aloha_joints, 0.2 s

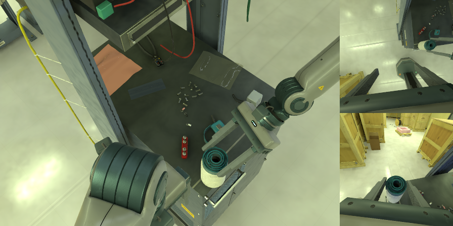R joints 126 33 -144 123 -45 -1 -31, 574 -35 1196, 26 72 -64, 94 -35 -1, 71. L joints 129 40 -99 105 122 -98 64, 519 204 1400, 0 0 -100, 0 -100 0, 128. Torso joints 867. Camera 386 239 2001, 40 -31 -86, -71 -70 -7
[2.245, 0.699, -1.732, 1.825, 2.134, -1.712, 1.123, 1.00, 2.201, 0.570, -2.505, 2.142, -0.782, -0.022, -0.549, 0.56, 0.867]

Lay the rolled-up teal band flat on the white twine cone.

[2.244, 0.699, -1.732, 1.825, 2.134, -1.712, 1.123, 1.00, 2.200, 0.572, -2.503, 2.140, -0.782, -0.018, -0.549, 0.81, 0.867]
